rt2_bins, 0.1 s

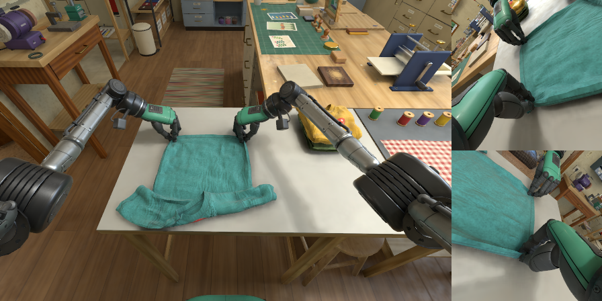R 596 -58 876, 3 10 -99, 21 97 11, 0, tips 14 39 125, 21 49 125, 5 49 126, -12 47 122, -28 49 109. L 601 181 876, 4 -10 -99, -20 98 -10, 0, tips 15 -41 125, 21 -52 126, 3 -48 126, -13 -47 122, -28 -49 109. Base. Head 0 46. Camera 101 0 1380, 66 0 -75, 0 -100 0

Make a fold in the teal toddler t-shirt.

0 128 128 130 128 126 128 255 128 128 128 128 128 128 128 128 128 128 128 128 128 128 128 127 127 130 128 126 128 255 128 128 128 128 128 128 128 128 128 128 128 128 128 128 128 128 128 128 128 128
